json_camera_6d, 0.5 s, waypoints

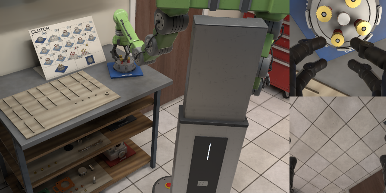R 605 -82 1770, -3 83 55, -100 -6 3, 126, tips 18 -74 147, 18 74 147, -18 74 147, -18 -74 147. L -142 -232 1912, -3 83 55, 97 16 -18, 32, tips 18 24 147, 18 -24 147, -18 -24 147, -18 24 147. Base. Camera 976, 3 -83 -55
{"right": {"position": [0.605, -0.082, 1.770], "rotation": [-0.059, 0.549, -0.834, -0.998, -0.059, 0.032], "gripper": 0.126, "thumb": [0.018, -0.074, 0.147], "index": [0.018, 0.074, 0.147], "middle": [-0.018, 0.074, 0.147], "ring": [-0.018, -0.074, 0.147]}, "left": {"position": [-0.142, -0.232, 1.912], "rotation": [0.239, -0.528, 0.815, 0.971, 0.156, -0.184], "gripper": 0.032, "thumb": [0.018, 0.024, 0.147], "index": [0.018, -0.024, 0.147], "middle": [-0.018, -0.024, 0.147], "ring": [-0.018, 0.024, 0.147]}, "base": [0.000, 0.000, 0.000]}

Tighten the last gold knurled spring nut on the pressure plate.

{"right": {"position": [0.605, -0.083, 1.770], "rotation": [-0.059, 0.549, -0.834, -0.998, -0.060, 0.031], "gripper": 0.126, "thumb": [0.018, -0.074, 0.147], "index": [0.018, 0.074, 0.147], "middle": [-0.018, 0.074, 0.147], "ring": [-0.018, -0.074, 0.147]}, "left": {"position": [-0.143, -0.222, 1.918], "rotation": [0.242, -0.527, 0.815, 0.970, 0.156, -0.187], "gripper": 0.032, "thumb": [0.018, 0.024, 0.147], "index": [0.018, -0.024, 0.147], "middle": [-0.018, -0.024, 0.147], "ring": [-0.018, 0.024, 0.147]}, "base": [0.000, -0.001, 0.000]}
